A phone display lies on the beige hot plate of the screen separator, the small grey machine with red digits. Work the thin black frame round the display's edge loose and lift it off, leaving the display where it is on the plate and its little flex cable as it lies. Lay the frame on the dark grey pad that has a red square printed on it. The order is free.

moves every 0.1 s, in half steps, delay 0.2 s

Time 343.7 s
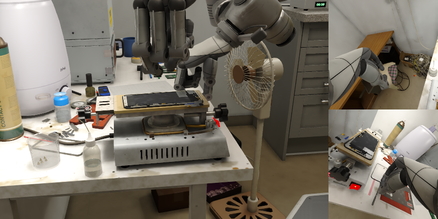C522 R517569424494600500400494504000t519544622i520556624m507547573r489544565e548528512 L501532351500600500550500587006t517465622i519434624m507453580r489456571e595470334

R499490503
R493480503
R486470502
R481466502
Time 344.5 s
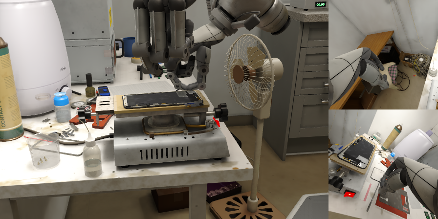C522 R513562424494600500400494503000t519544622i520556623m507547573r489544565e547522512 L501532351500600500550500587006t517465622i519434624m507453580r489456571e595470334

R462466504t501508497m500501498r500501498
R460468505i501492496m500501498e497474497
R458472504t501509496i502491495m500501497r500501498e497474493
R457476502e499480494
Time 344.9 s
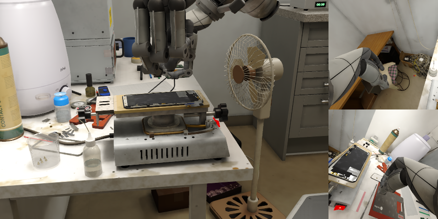C522 R505555424494600500400494504000t519545622i520555623m507548572r489545564e546517512 L501532351500600500550500587006t517465622i519434624m507453580r489456571e595470334

R457480502
R458484504t501509496m500500499r500500498
R460488505
R465490505
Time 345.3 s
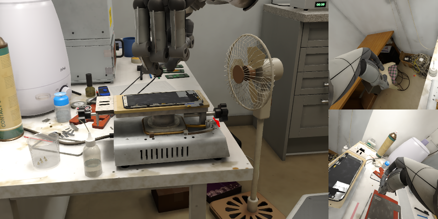C522 R495550425494600501400494504000t519545622i521555624m507549569r489546562e545512510 L501532351500600500550500587006t517465622i519434624m507453580r489456571e595470334

R471488504
R477484504
R486480502
R493478503
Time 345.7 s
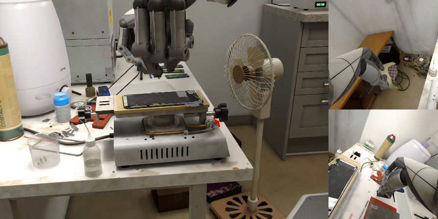C522 R487548425494600500400494503000t519545622i521555624m507549568r489546560e546510508 L501532351500600500550500587006t517465622i519434624m507453580r489456571e595470334

R499480503
R501484502
hold
R503496503
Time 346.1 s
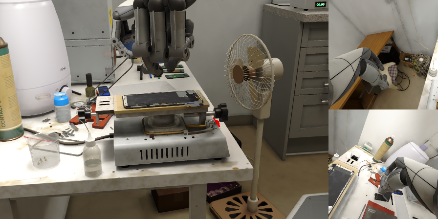C522 R485544425494600500400494503000t519545622i521555624m507549568r489546560e545508508 L501532351500600500550500587006t517465622i519434624m507453580r489456571e595470334

hold
hold
R504498509
R507498516500498500500
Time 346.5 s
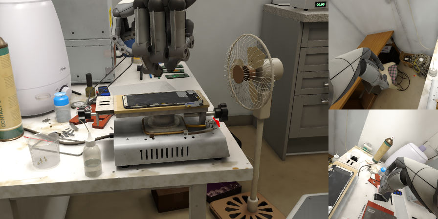C522 R485543425494600500400494504000t519545622i521555624m507549568r489546560e545508508 L501532350500600500550500587006t517465622i519434624m507453580r489456571e595470334

R511498524500486500500
R513498529500472500500e495500553
R513498534500466500500
R513500534500464500500
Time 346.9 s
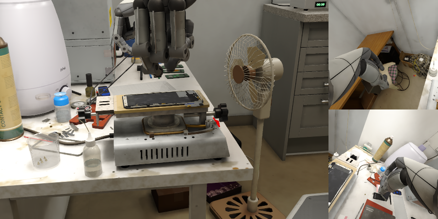C522 R486543428493600500400493499000t519545622i521555624m507549568r489546560e545509512 L501532350500600500550500587006t517465622i519434624m507453580r489456571e595470334

R513500534497462499500
R515498533497462499500
R515498533500462500500
R514500531500462500500
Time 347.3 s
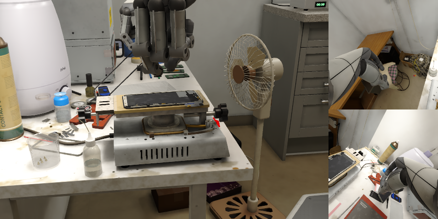C522 R488543434493600498404493473000t519545622i521555624m507549568r489546560e545509527 L501532351500600500550500587006t517465622i519434624m507453580r489456571e595470334

R514500531499462498500
R515500533499462498500e509494549
R515502533500462500500
R515500533500462500500
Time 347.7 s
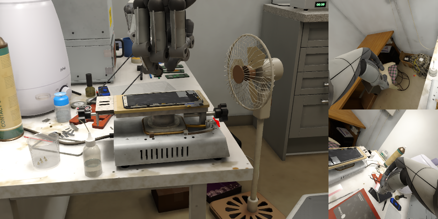C522 R491544441494600496415493447000t519545622i521555624m507549568r489546560e547510539 L501532351500600500550500587006t517465622i519434624m507453580r489456571e595470334

R515500533499462498500
R515500533499462498500
R516502530499462498500
R516504530500462500500
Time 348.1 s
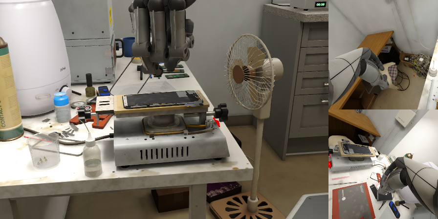C522 R494544447495600495434493425000t519545622i521555624m507549568r489546560e549509549 L501532351500600500550500587006t517465622i519434624m507453580r489456571e595470334

R514504531500462500500
R516502530499462498500
R516504530499462498500
R516506530500462500500
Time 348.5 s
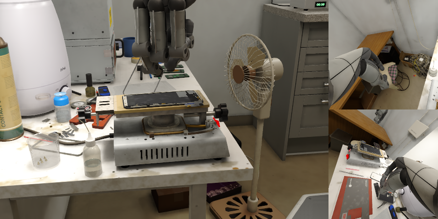C522 R497545453496600493458493410000t519545622i521555624m507549568r489546560e552509556 L501532351500600500550500587006t517465622i519434624m507453580r489456571e595470334

R515510528502462499500
R514510527502464499500
R514514522500468500500
R511516519500476500500
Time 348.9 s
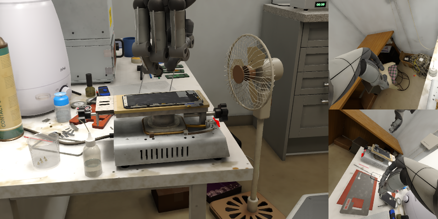C522 R500547460498600493485493401000t519545622i521555624m507549568r489546560e553510559 L501532351500600500550500587006t517465622i519434624m507453580r489456571e595470334

R508514512
R505510506502496499500
hold
Rt503509496r500501500
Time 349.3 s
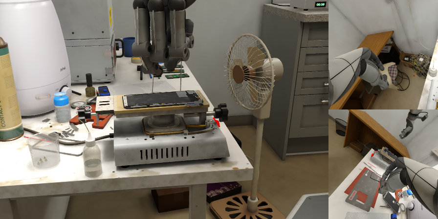C522 R502550463500600492502492400000t519545622i521555624m507549568r489546560e553512560 L501532351500600500550500587006t517465622i519434624m507453580r489456571e595470334

hold
hold
R504506500500496500500
R507514501499494498500
R509522500499492498500t503509496
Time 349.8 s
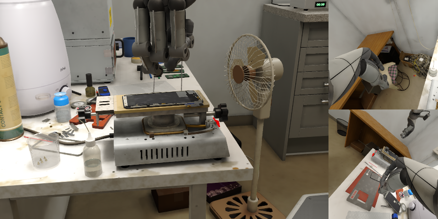C522 R502551463500600493503493400000t519545622i521555624m507549568r489547560e553513559 L501532351500600500550500587006t517465622i519434624m507453580r489456571e595470334

R510524502498494501500t503509496
R506524508500496500500t503509496e503508503
R502522519500498500500t503509496
R499524522t503509496
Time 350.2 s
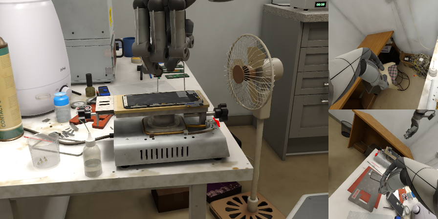C522 R503556463501600493508492401000t519545622i521555624m507549568r489547560e554516559 L501532351500600500550500587006t517465622i519434624m507453580r489456571e595470334

R500532524t503509496
R500534524t503509496
R499536522t503509496
R500540520t504510496
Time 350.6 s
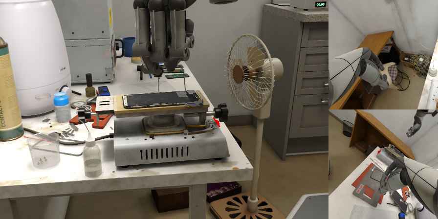C522 R503562467501600492509492401000t519545622i521555624m507549568r489547560e555518562 L501532351500600500550500587006t517465622i519434624m507453580r489456571e595470334

R499540518t504510496
R499540513t504510496
R500538509t501510496
R501534506t501510496
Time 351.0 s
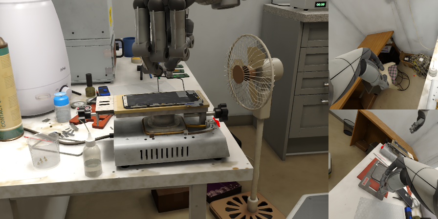C522 R503570472501600492508492401000t519545622i521556624m507549568r489547560e557522564 L501532351500600500550500587006t517465622i519434624m507453580r489456571e595470334

R502528505t501510496
R502520504t501508497i500492496
R501516502t501505498i500495498m500500501r500499502
R501510502m500499503r500498503
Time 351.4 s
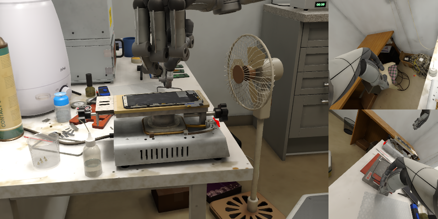C522 R502578473501600492508492401000t519544623i521556624m507549568r489547560e558527564 L501532351500600500550500587006t517465622i519434624m507453580r489456571e595470334

R503506501m500499504r500498504
hold
R502500499
Ri500495497m500500501r500500501
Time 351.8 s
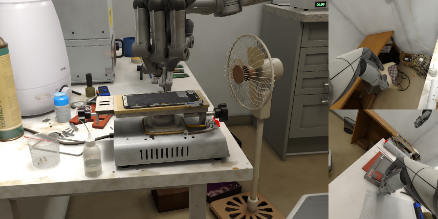C522 R502581473501600493508492401000t518544623i521556624m507548571r489545563e558528564 L501532351500600500550500587006t517465622i519434624m507453580r489456571e595470334

Rt501506497
Rt500505498i500496498
Rt500502500i500499500
R503500501t500499500i501500500r500500499
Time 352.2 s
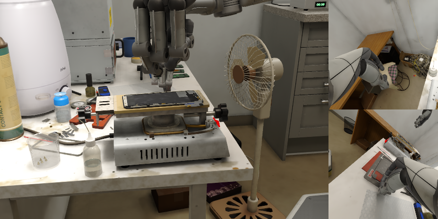C522 R502581473501600493508493401000t518544623i520555624m507547573r489545565e558528563 L501532351500600500550500587006t517465622i519434624m507453580r489456571e595470334

Ri501501500
hold
Rt500498500i500502500m500500499
Rt499496500i499504500
